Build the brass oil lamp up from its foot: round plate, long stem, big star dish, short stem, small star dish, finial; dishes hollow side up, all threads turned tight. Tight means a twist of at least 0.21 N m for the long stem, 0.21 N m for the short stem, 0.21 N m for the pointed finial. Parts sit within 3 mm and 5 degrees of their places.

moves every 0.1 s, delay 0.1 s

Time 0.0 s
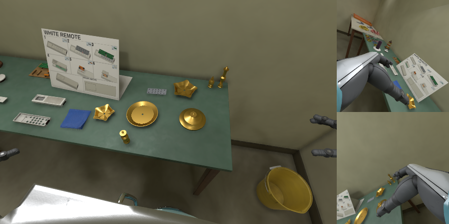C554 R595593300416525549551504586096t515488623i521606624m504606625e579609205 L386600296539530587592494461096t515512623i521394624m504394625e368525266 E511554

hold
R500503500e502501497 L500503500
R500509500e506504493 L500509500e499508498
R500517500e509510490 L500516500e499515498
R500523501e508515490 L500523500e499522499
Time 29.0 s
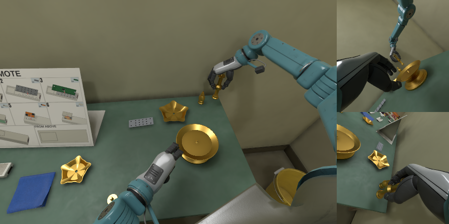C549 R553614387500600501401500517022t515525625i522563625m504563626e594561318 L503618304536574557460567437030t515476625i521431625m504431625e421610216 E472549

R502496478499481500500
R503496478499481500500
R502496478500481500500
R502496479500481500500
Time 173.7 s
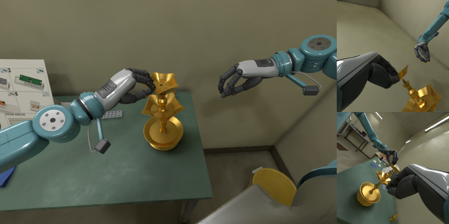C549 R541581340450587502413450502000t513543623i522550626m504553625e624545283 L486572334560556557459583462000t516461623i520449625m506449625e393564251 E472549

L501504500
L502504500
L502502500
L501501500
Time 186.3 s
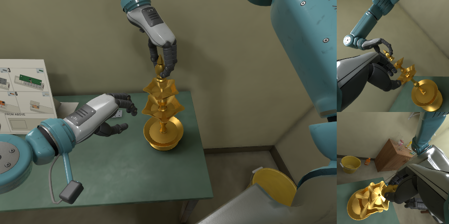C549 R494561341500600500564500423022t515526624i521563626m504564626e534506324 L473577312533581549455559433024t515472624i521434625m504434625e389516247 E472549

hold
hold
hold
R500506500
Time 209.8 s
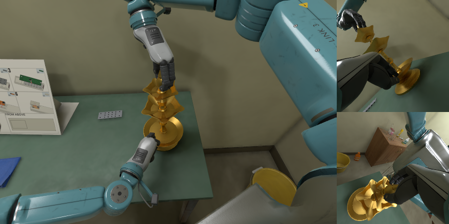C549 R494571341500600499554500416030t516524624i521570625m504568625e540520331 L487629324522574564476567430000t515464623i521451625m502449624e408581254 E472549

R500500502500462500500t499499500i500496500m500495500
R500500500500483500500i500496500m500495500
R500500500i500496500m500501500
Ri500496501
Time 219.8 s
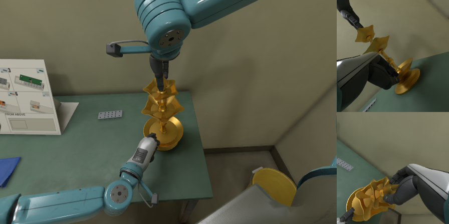C549 R493571342500600500503500600037t515521625i521572625m504572625e562500322 L487629324522574564476567430000t515463623i521451625m505450624e408581254 E472549

Rt500505500i500496500m500495500
Rt500505500i500496500m500495500
Rt500502500i500496500m500495500
Rt500499500i500496500m500495500
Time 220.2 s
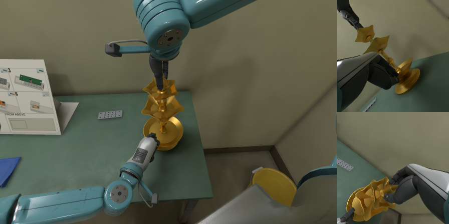C549 R493571342500600500504500600030t515524625i521569625m504568626e562500322 L487629324522574564476567430000t515463623i521451625m505450624e407581254 E472549

Ri500496500m500495500
Ri500496500m500494500 Lt505474489
Ri500496500m500499500
Ri500498500
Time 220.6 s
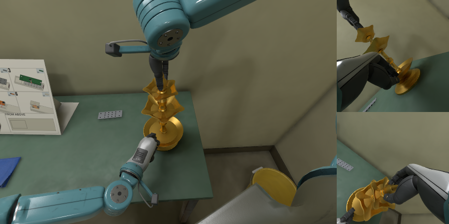C549 R493571342500600500504500600026t515522625i521564625m504563626e562500322 L487629324522574564476567430000t515463623i521451625m505450624e408581254 E472549

Rt501513497i499494498m500495498
Rt502523494i499488496m500491497
Rt502523494i499488496
Ri499487496m501491497
R500500500t501521494m501491496
Rt502524493i499485495m501490496
Rt501521494i499487495m500491496
hold
R500500500500503500500
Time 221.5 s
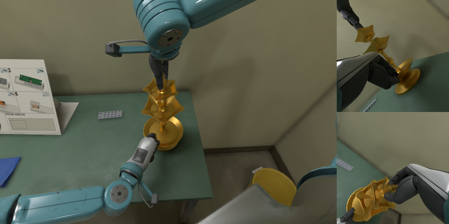C549 R493571342500600500504500600022t515525624i521563625m504562626e562500322 L487629324522574564476567430000t515463623i521451625m505450624e407581254 E472549

R500500500500519500500e481493498
R501500500500534500500t502523493i500486495m501491496
R500500500500527500500t504526492i500485495m501490496
Rt507528491i499484494m501488495
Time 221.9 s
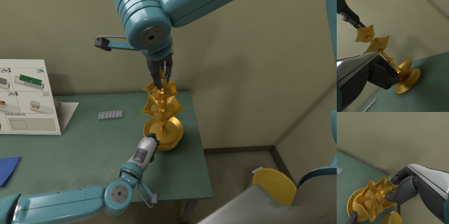C549 R493571342500600500534500594021t511526624i522562625m503563626e555498322 L488629324522574564476567430000t515463623i521451625m505450624e408581254 E472549

Rt509529490i498483494m501486494
Rt510530490
R501500500500501500500
R501500500500506500500
R501500500500511500500t511530489
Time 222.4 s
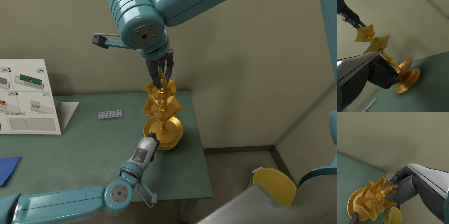C549 R493571342500600500537500593021t510526624i522561625m504563626e552498322 L487629324522574564476567430000t515463623i521451625m505450624e408581254 E472549

R501500499500509500500
hold
Rt512530489i498483493
hold
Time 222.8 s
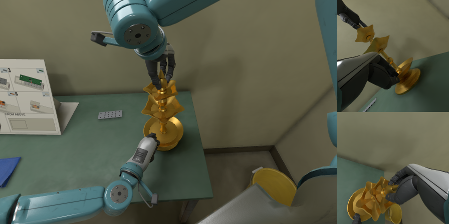C549 R493571342500600501547500588021t510526624i522562625m504563626e550498322 L487629324522574564476567430000t515463623i521451625m505450624e408581254 E472549

hold
R500500500499506500500
R501500500499511500500t513530489
R500500500500509500500
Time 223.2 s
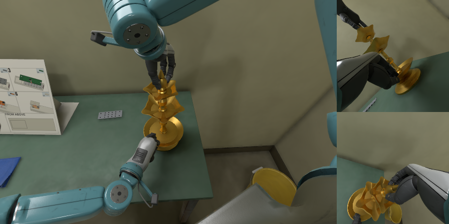C549 R493571342500600500549500587021t511526624i521562625m504563626e549499322 L487629324522574564476567430000t515463623i521451625m505450624e407581254 E472549

hold
hold
R501500499500507500500
R501500499500512500500t515530489e490498498
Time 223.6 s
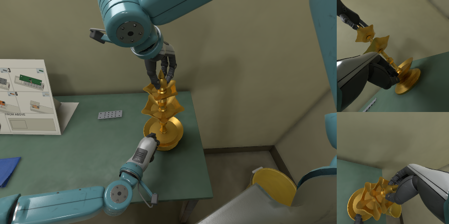C549 R493571342500600500555500583021t511526624i521562625m504563626e548499322 L487629324522574564476567430000t515463623i521451625m505450624e407581254 E472549

R500500500500509500500
R500500500500504500500
hold
hold
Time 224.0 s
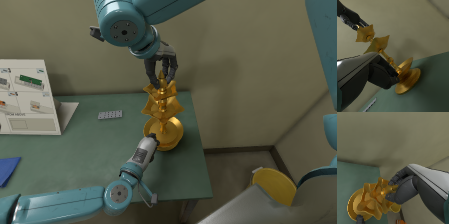C549 R493571342500600500563500577021t511526624i522562625m504563626e545498322 L487629324522574564476567430000t515463623i521451625m505449624e407581254 E472549

R500500500500507500500t516531488
R500500500500512500500
R500500500500510500500
Lt506474488
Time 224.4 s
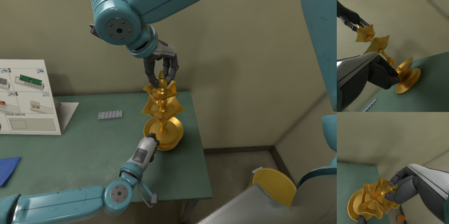C549 R493571342500600500570500571020t518527624i521561625m504563626e544499322 L487629324522574564476567430000t515463623i521451625m505449624e408581254 E472549

Rt503524491
Rt490514495i500487495m501489496
Rt490506499
Rt490507498i500489496m501491497
Rt491503500i499492497m500494498
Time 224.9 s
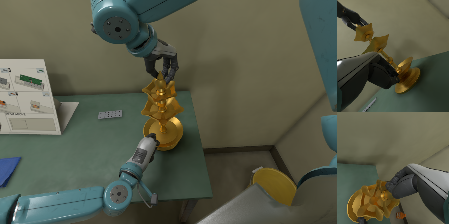C549 R494571342500600501572500569000t529549617i521553623m504556624e543499322 L487629324522574564476567430000t516464623i521451625m505450624e407581253 E472549

Rt489489505i500505501m500505500
Rt488474506i500515502m500515501
Rt490472506i500520502m500520501
Rt488466505i500520502m500517501
Rt488469502
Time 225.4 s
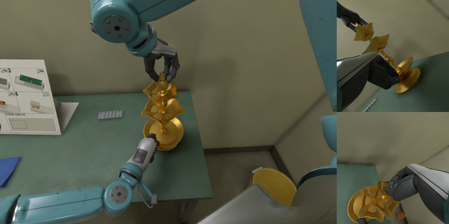C549 R494571342500600501572500569017t523535622i521566625m504569625e543499322 L487629324522574564476567430000t516464623i521452625m505450624e407581253 E472549

Rt491480500i500506500
Rt499498500
Rt502506500
Rt503507501
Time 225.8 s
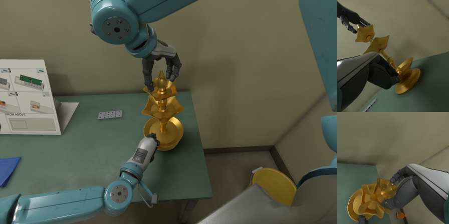C549 R493571342500600500572500569055t512508624i521578626m504578626e543499322 L487629324522574564476567430000t516464623i521451625m505450624e407581254 E472549

Rt502504500
Rt501502500
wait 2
Lt503486495i499510495m500503498
Lt500499500i500501500m500501500
Lt500501500i500499500m500499500
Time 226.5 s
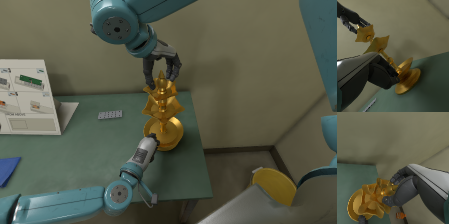C549 R493571342500600500572500569048t515515624i521579625m504578626e543499322 L487629324522574564476567430000t516464623i521450625m505449624e408581254 E472549

Lt500502500i500499500m500498500
Lt500502500i500498500m500498500
Lt500503500i500494501m500497500
Lt500508500i500485499m500489500
Lt500512501i500479499m500485501
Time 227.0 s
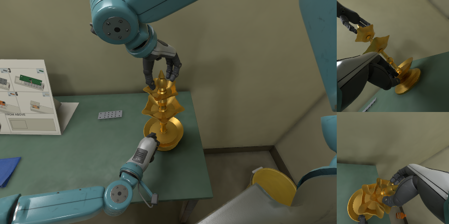C549 R493571342500600500572500569048t515515624i521579625m504578626e543499322 L487629324522574563476567430004t515467624i521449626m504447624e407581254 E472549

Lt500509501i500482498m500487501
Lt500503500i500492499
Li500499500
Lt500499500
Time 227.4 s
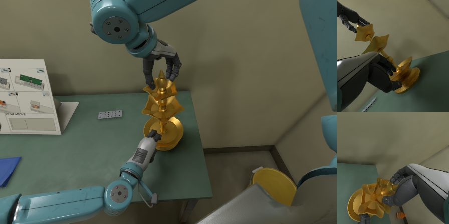C549 R493571342500600500572500569048t515515624i521579625m504578626e543499322 L487629324522574563476567430031t515477624i521429625m504432625e408581254 E472549

R500494500 Li500501501
R500482500
R500469500
R500461500
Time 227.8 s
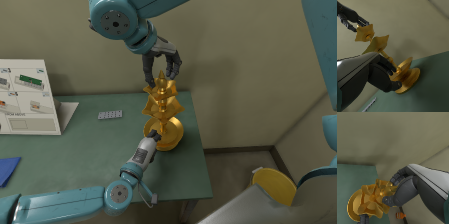C549 R494568342500600500572500569048t515515624i521579625m504578626e544498321 L487629324522574563476567430030t515476624i521430626m504431625e408581254 E472549

R502458497e507482487 L499495496
R505457492e509481485 L496487489
R510459484e513482485 L493481481
R516465477e518484486 L491480474
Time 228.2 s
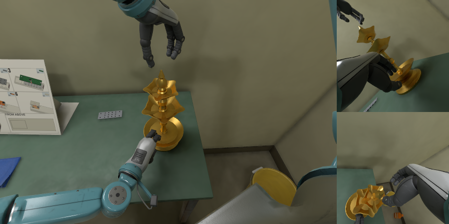C549 R494550340500600500572500569048t515515624i521579625m504578626e547490316 L487627322522574563476567430030t515476624i521430626m504431625e406580253 E472549

R518473476e519486487 L484481470
R514481480 L473484468
R508488488 L462488471
R503494494 L456492477
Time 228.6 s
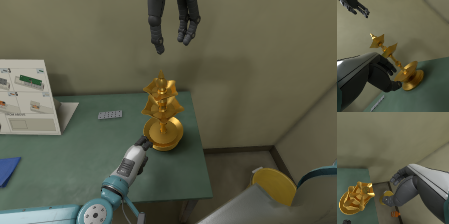C549 R501538331499600501572500570048t515515624i521579625m504578626e555485310 L479619310521574563476567430030t515476624i521430626m504431625e395576246 E472549

R501498498 L460495483
L471496489
L482498493e488489486
L491499497
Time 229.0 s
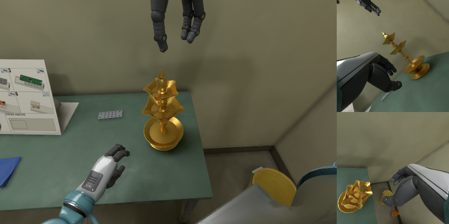C549 R502537329500600500572500570048t515515624i521579625m504578626e556484310 L463616302521574563476567430030t515476624i521430626m504431625e382569232 E472549

L497500499
hold
hold
hold
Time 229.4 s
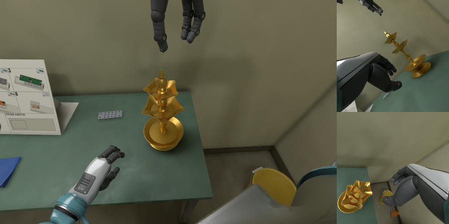C549 R502537329500600500572500569048t515515624i521579625m504578626e556484309 L461616301522574563476567430030t515476624i521430626m504431625e381567231 E472549

hold
hold
hold
hold
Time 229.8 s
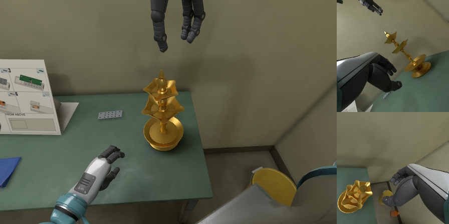C549 R502537329500600500572500569048t515515624i521579625m504578626e556484309 L461616301522574563476567430030t515476624i521430626m504431625e381567231 E472549

hold
hold
hold
hold
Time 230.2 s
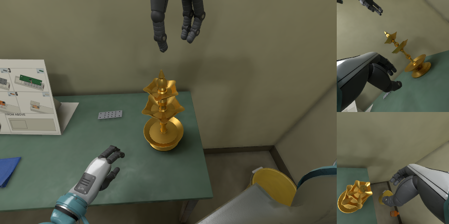C549 R502537329500600500572500569048t515515624i521579625m504578626e556484309 L461616301521574563476567430030t515476624i521430626m504431625e381567231 E472549

done
